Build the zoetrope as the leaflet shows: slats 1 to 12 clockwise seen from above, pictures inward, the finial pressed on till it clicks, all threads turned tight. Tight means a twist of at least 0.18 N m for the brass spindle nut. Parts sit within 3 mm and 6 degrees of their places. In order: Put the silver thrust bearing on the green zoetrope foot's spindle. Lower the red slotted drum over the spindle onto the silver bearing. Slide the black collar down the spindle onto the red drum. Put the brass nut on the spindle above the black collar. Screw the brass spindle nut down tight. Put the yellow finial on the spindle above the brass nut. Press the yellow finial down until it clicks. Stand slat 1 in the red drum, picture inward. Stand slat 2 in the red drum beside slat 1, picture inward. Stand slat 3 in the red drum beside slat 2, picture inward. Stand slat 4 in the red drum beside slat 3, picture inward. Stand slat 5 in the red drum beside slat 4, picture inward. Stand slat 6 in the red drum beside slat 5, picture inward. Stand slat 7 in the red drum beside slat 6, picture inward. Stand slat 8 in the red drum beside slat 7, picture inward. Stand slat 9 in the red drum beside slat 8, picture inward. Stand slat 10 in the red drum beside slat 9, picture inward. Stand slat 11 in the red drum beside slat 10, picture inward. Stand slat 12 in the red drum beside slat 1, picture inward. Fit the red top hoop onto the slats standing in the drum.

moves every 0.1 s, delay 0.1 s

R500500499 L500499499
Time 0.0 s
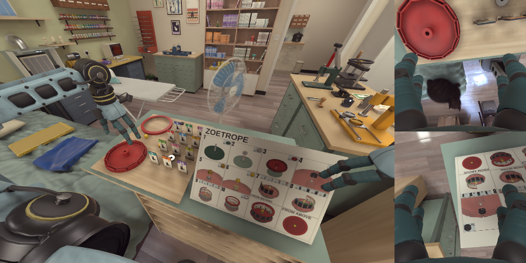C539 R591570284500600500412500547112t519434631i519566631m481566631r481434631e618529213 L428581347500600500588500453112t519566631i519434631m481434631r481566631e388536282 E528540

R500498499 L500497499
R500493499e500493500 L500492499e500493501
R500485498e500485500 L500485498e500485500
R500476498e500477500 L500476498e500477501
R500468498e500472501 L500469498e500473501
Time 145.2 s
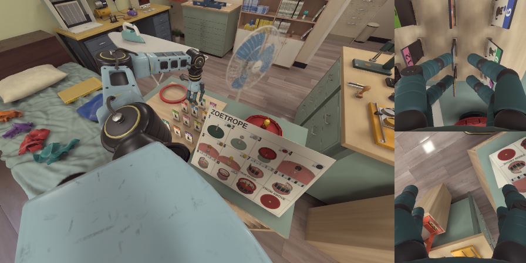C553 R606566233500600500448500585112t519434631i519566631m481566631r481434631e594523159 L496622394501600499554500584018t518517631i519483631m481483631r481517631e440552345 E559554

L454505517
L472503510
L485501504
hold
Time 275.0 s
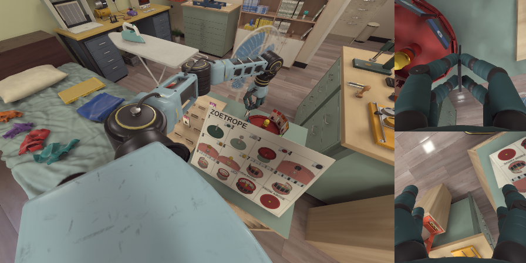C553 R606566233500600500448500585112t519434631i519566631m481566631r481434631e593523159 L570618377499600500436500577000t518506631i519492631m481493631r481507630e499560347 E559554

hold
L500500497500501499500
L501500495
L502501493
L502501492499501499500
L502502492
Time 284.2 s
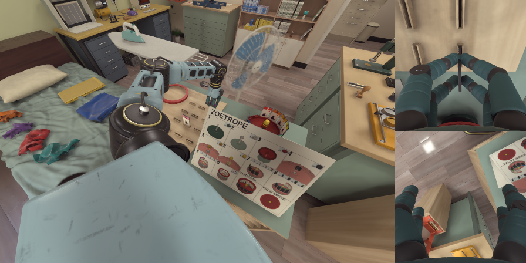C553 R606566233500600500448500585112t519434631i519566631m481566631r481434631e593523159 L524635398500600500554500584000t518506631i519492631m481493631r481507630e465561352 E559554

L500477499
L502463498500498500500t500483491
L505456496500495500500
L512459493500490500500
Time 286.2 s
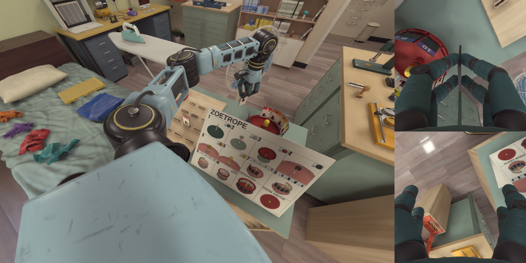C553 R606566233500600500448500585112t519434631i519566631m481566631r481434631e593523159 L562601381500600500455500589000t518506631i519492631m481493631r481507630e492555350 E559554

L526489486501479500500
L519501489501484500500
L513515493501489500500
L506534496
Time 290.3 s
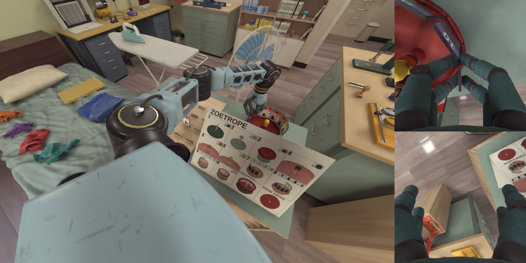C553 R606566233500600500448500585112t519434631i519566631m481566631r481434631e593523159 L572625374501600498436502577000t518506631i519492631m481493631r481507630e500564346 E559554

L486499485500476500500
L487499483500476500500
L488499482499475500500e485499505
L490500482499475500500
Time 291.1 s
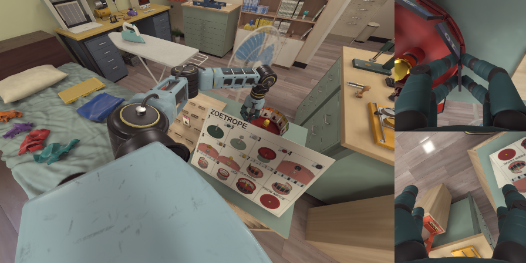C553 R606566233500600500448500585112t519434631i519566631m481566631r481434631e593523159 L566625365502600499408502538000t518507631i519492632m481493631r481508631e489565350 E559554

Lt500505500i500495500m500495500r500505500
Lt500510499i500491499m500490499r500510500
Lt500508500i500493499m500493500r500507500
Li500496499r500504500
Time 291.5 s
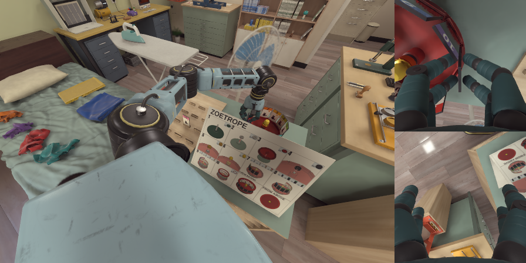C553 R606566233500600500448500585112t519434631i519566631m481566631r481434631e593523159 L565625364502600499406502534010t518513631i519487632m481487631r481513631e488565350 E559554

Lt500501500i500499500
hold
hold
hold
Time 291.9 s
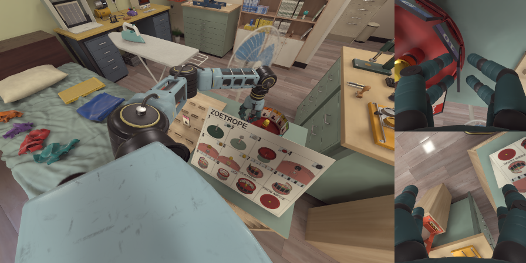C553 R606566233500600500448500585112t519434631i519566631m481566631r481434631e593523159 L565625364502600499406502535018t518517631i519483631m481483631r481517631e488565350 E559554

L500488500
L499475500
L498461501500501500500
L495455502500503500500
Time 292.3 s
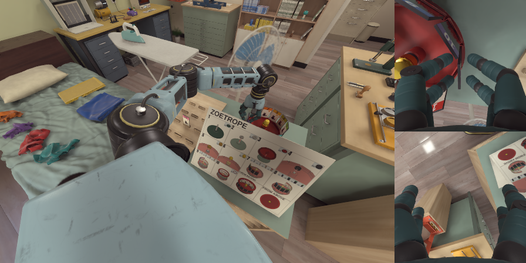C553 R606566233500600500448500585112t519434631i519566631m481566631r481434631e593523159 L565623364502600499406502535018t518517631i519483631m481483631r481517631e488564350 E559554

L489462507500507500500
L481475512500512501500
L472489518500518501500
L466499523500523501500
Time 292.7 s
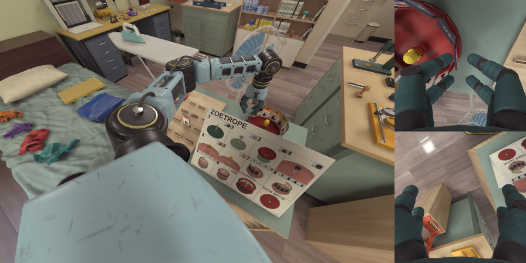C553 R606566233500600500448500585112t519434631i519566631m481566631r481434631e593523159 L563611366502600499408502540018t518517631i519483631m481483631r481517631e486560351 E559554

L461505525500526501500
L459507525500527500500
L458508522500527500500
L458507520500527500500
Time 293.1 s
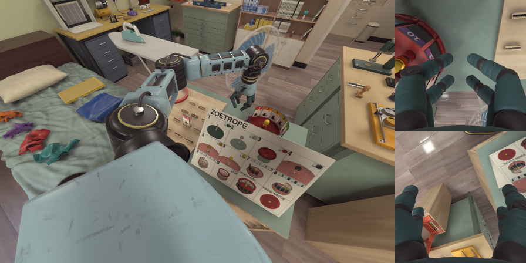C553 R606566233500600500448500585112t519434631i519566631m481566631r481434631e593523159 L552612373502600499421502562018t518517631i519483631m481483631r481517631e477559352 E559554

L457507517500528501500
L457507515500528501500
L457507512501528501500
L457507510501528501500
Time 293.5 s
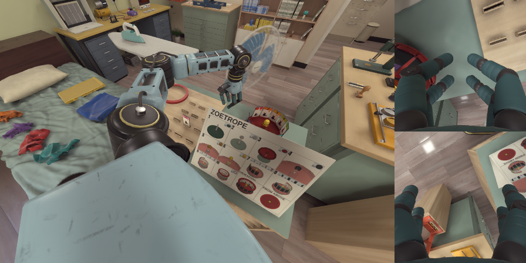C553 R606566233500600500448500585112t519434631i519566631m481566631r481434631e593523159 L539614379501600498443502582018t518517631i519483631m481483631r481517631e467558352 E559554

L457506507501528500500
L456507504500527500500
L456506501500527500500
L455507498500527501500
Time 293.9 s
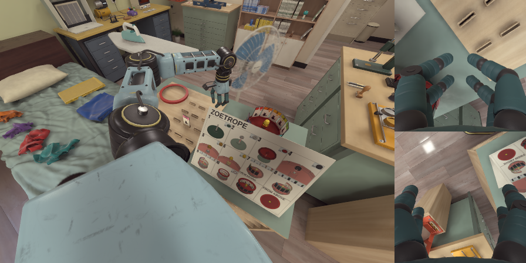C553 R606566233500600500448500585112t519434631i519566631m481566631r481434631e593523159 L526616382501600499469501595018t518517631i519483631m481483631r481517631e456555351 E559554

L455506496500528501500
L455507494500528500500
L455507492500528500500
L455507489500527500500
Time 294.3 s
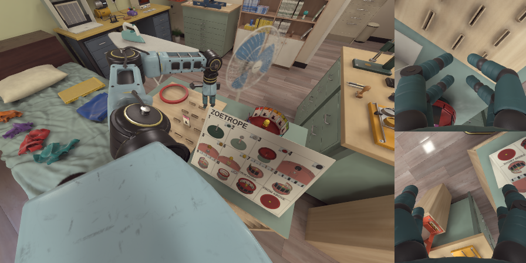C553 R606566233500600500448500585112t519434631i519566631m481566631r481434631e593523159 L511619381500600499502501600018t518517631i519483631m481483631r481517631e443550346 E559554

L455507486500527500500
L455507484500527500500
L455507481500527500500e470482477
L456507481500526500500e472483476
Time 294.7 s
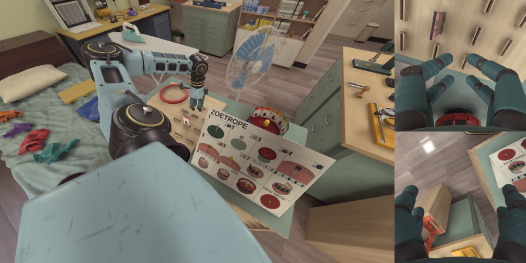C553 R606566233500600500448500585112t519434631i519566631m481566631r481434631e593523159 L499621378500600500527500596018t518517631i519483631m481483631r481517631e435545341 E559554

L463506483500522500500e477487479
L471504486500517500500e483490483
L482502491
hold
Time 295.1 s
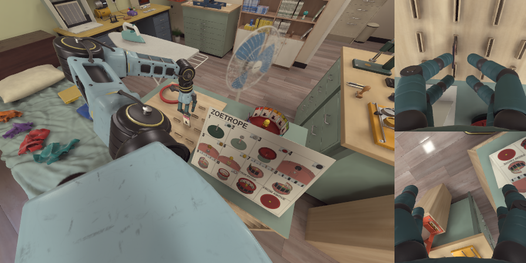C553 R606566233500600500448500585112t519434631i519566631m481566631r481434631e594523159 L487623374501600500550500587018t518517631i519483631m481483631r481517631e427541334 E559554

hold
L499500499500501501500
hold
hold
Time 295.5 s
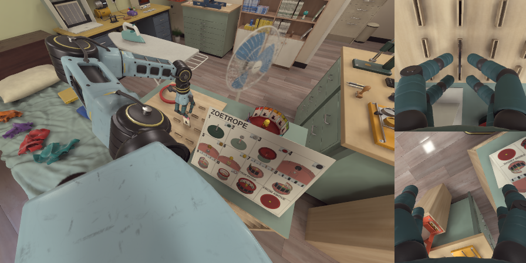C553 R606566233500600500448500585112t519434631i519566631m481566631r481434631e593523159 L485624373500600500554500584018t518517631i519483631m481483631r481517631e426540333 E559554

L500508499
L500517498
L500526498
L500530498t500495500i500505500m500505500r500496500
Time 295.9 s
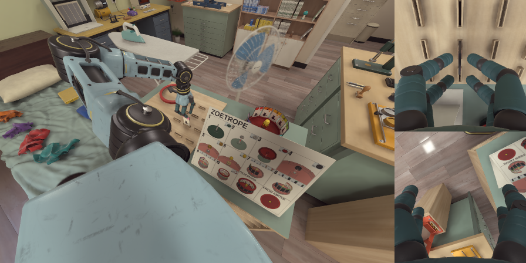C553 R606566233500600500448500585112t519434631i519566631m481566631r481434631e593523159 L485627373500600500554500584018t518517631i519483631m481483631r481517631e427540334 E559554

L500525499
L499517499t500495500i500505500m500505500r500496500
Lt500495500i500505500m500505500r500496500
Lt500495500i500505500m500505500r500496500
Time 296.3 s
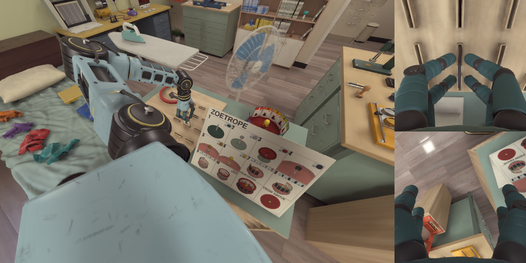C553 R606566233500600500448500585112t519434631i519566631m481566631r481434631e593523159 L485634372499600500554501584009t518512631i519487631m481487631r481514631e429542336 E559554

Lt500495500i500505500m500505500r500496500
L500500499t500495500i500505500m500505500r500496500
Lt500501500i500500499m500501500r500496500
Lt500497499i500505498m500505498r500496499
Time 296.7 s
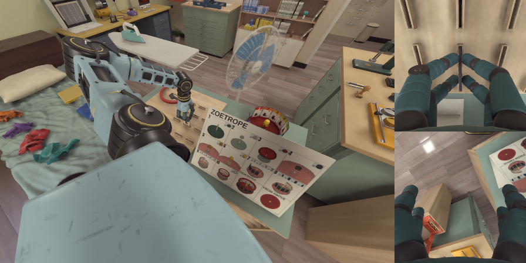C553 R606566233500600500448500585112t519434631i519566631m481566631r481434631e593523159 L485635373499600500554500584001t518508632i519491632m481492631r481510631e429542336 E559554

Lt500490495i500515493m500514493r500488494
Lt500484492i500524487m500523487r500479488
Lt500483491i500526485m500525485r500477486
hold
L499493499i500524486
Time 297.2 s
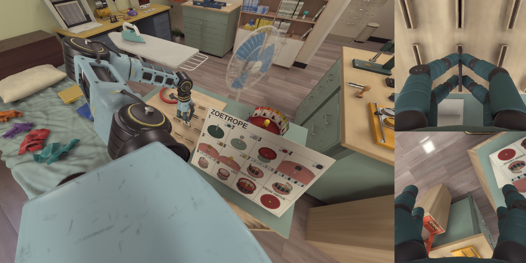C553 R606566233500600500448500585112t519434631i519566631m481566631r481434631e593523159 L485635373499600500554500584000t518507631i519493631m481493631r481508630e429542336 E559554

L499483499
L502470499500499499500
L506459500500497499500
L516458502500494500500
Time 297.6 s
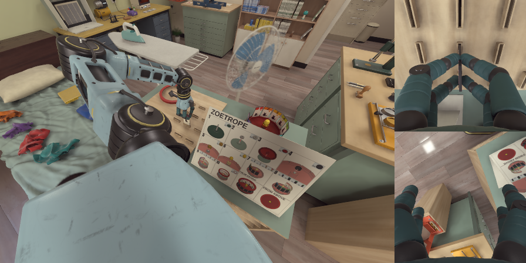C553 R606566233500600500448500585112t519434631i519566631m481566631r481434631e593523159 L486630372500600500554500584000t518507631i519493631m481493631r481507630e428541335 E559554

L527463505500488500500
L540472508500483500500
L550478511500478500500
L557481512500476500500
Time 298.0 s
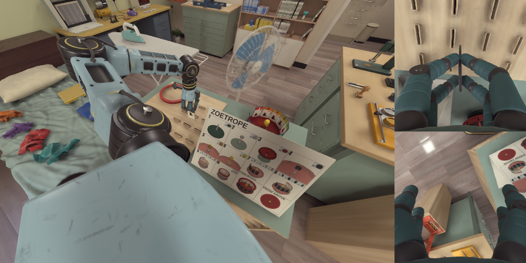C553 R607566233500600500448500585112t519434631i519566631m481566631r481434631e594523159 L494619375500600500543500590000t518507631i519493631m481493631r481507630e429541337 E559554

L560481511500474500500
L561481509500474500500
L561481507500473500500
L562482505501473500500e553519522
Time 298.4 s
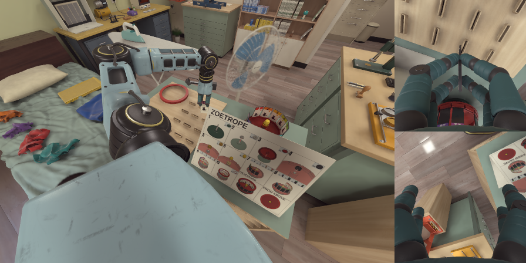C553 R606566233500600500448500585112t519434631i519566631m481566631r481434631e593523159 L512613378500600499517501599000t518507631i519493631m481493631r481507630e441549345 E559554

L562482504501473500500e557516518
L562481502501474500500
L562481500501474499500
L562481499501474499500
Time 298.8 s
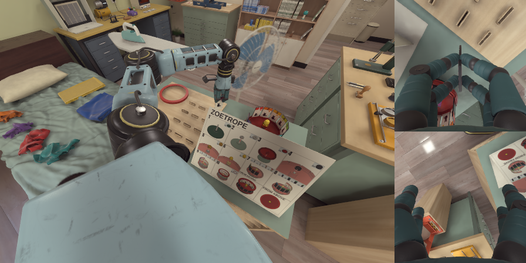C553 R606566233500600500448500585112t519434631i519566631m481566631r481434631e593523159 L531608380499600499489501599000t518507631i519493631m481493631r481507630e458555351 E559554

L562482497501474499500
L562482496501473500500
L562482494501473500500
L559483493501474500500
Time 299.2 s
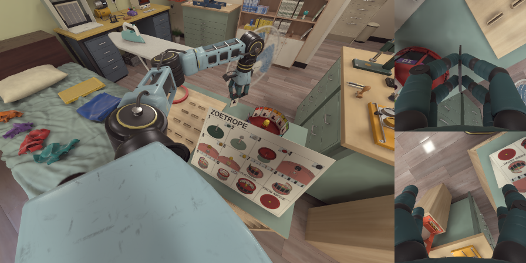C553 R606566233500600500448500585112t519434631i519566631m481566631r481434631e593523159 L550603380499600499461501592000t518507631i519493631m481493631r481507630e476557353 E559554

L554485493501477499500
L544494493501481499500
L531507495501487499500
L519525496501492499500
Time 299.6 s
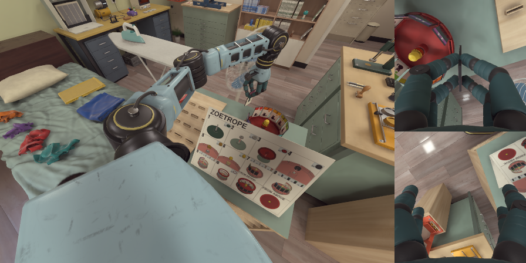C553 R606566233500600500448500585112t519434631i519566631m481566631r481434631e593523159 L566599378500600499440500580000t518507631i519493631m481493631r481507630e495555349 E559554

L509543498
L503550499
L500546500
L499533500
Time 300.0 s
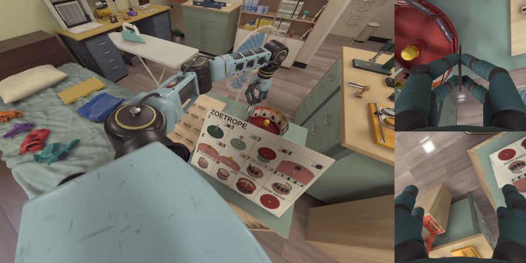C553 R606566233500600500448500585112t519434631i519566631m481566631r481434631e593523158 L570611377500600500436500577000t518507631i519493631m481493631r481507630e499559347 E559554

L498520499
hold
hold
hold
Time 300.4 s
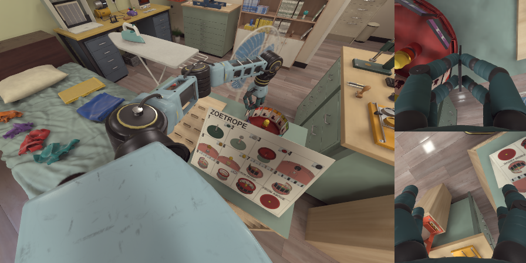C553 R606566233500600500448500585112t519434631i519566631m481566631r481434631e593523159 L570618377500600500436500577000t518507631i519493631m481493631r481507630e499562347 E559554

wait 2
L500500498
L501500496
L502501494
L503501493
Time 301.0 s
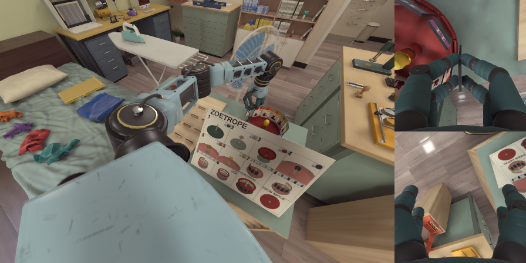C553 R606566233500600500448500585112t519434631i519566631m481566631r481434631e593523159 L570618377500600500436500577000t518507631i519493631m481493631r481507630e499562347 E559554

L503502493499501500500
L503502493
L503503494
L503504494
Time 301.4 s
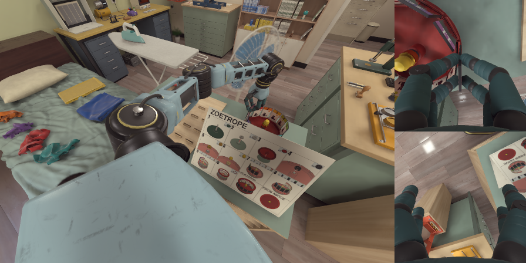C553 R606566233500600500448500585112t519434631i519566631m481566631r481434631e593523159 L571619375500600499437501578000t518507631i519493631m481493631r481507630e500563346 E559554

L502505495
L500506496
L499506498
L499506499
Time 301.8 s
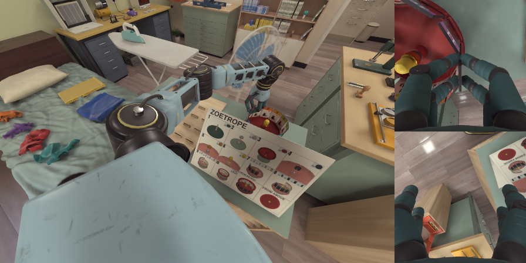C553 R606566233500600500448500585112t519434631i519566631m481566631r481434631e593523159 L572621374500600499437501578000t518507631i519493631m481493631r481507630e501563346 E559554

L499506499
L499507499
L499507499
L499507499
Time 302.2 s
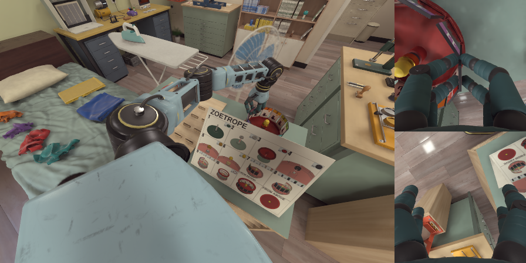C553 R606566233500600500448500585112t519434631i519566631m481566631r481434631e593523159 L572623374500600499437501578000t518507631i519493631m481493631r481507630e501564345 E559554

L499506499
L499506499
hold
hold
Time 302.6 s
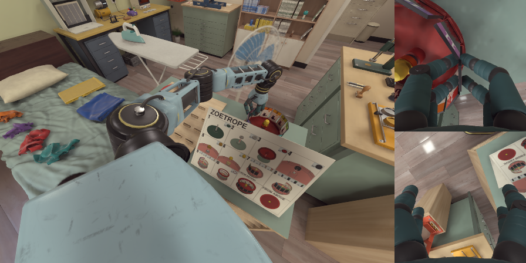C553 R606566233500600500448500585112t519434631i519566631m481566631r481434631e593523159 L572625374500600499437501578000t518507631i519493631m481493631r481507630e501565345 E559554

hold
Lt500485492m500523486r500479487
Lt500493497i500512495m500512495r500489495
L499499499t500501500i500499500m500499500r500501500
Lt500502500i500498500m500498500r500502500
Lt500504500i500496500m500496500r500504500
Lt500509500i500492500m500491500r500508500
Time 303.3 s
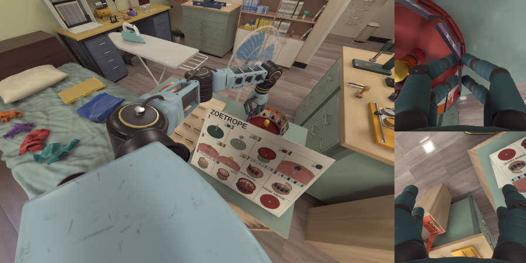C553 R606566233500600500448500585112t519434631i519566631m481566631r481434631e593523159 L572625374500600499437501578002t518509631i519491631m481491631r481509631e501565345 E559554

Li500492500r500509500
Lt500505500i500495500r500505500
Lm500498500
hold
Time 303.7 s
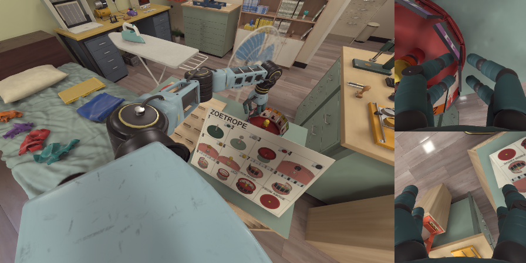C553 R606566233500600500448500585112t519434631i519566631m481566631r481434631e593523159 L572626374500600499437501578017t518517631i519483631m481484631r481517631e501565345 E559554

hold
hold
L499488500
L498476500
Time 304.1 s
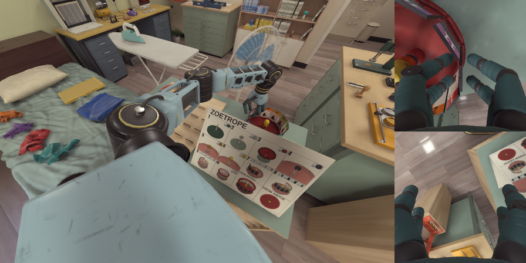C553 R606566233500600500448500585112t519434631i519566631m481566631r481434631e593523159 L572626374500600499437501578018t518517631i519483631m481483631r481517631e501565345 E559554

L497463500500501500500
L493457501t500506500i500494500m500494500r500506500
L484463505500503500500t500511500i500489500m500489500r500511500
L472475510500505500500
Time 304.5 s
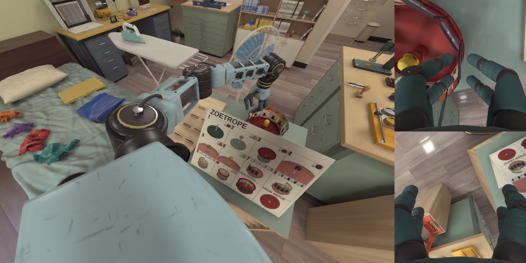C553 R606566233500600500448500585112t519434631i519566631m481566631r481434631e593523159 L572617374500600499438501578020t518518631i519482631m481482631r481518631e500562346 E559554

L457490516500509500500
L444501521500512500500
L435508525500514500500
L430511526500514500500
